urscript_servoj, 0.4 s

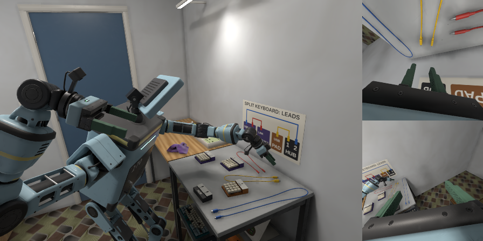R joints 65 98 31 112 -67 84 16, 345 -410 592, 86 29 -42, 33 -94 1, 110. L joints 98 27 -59 53 -130 58 21, 794 299 127, 65 -3 -76, 4 100 0, 34. Torso joints 400. Base. Camera 622 -805 738, -30 90 -31, 95 30 -7
servoj([1.1300, 1.7085, 0.5382, 1.9593, -1.1628, 1.4585, 0.2876]) # right
rq_move(0) # right
servoj([1.7141, 0.4769, -1.0309, 0.9244, -2.2652, 1.0075, 0.3583]) # left
rq_move(176) # left
set_torso([0.400])
set_base([0.000, 0.000, 0.0000])

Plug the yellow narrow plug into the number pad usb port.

servoj([1.1303, 1.7075, 0.5383, 1.9593, -1.1629, 1.4588, 0.2873]) # right
servoj([1.6580, 0.3614, -1.0642, 0.6882, -2.4536, 0.8009, 0.5555]) # left
set_base([0.000, 0.000, 0.0004])
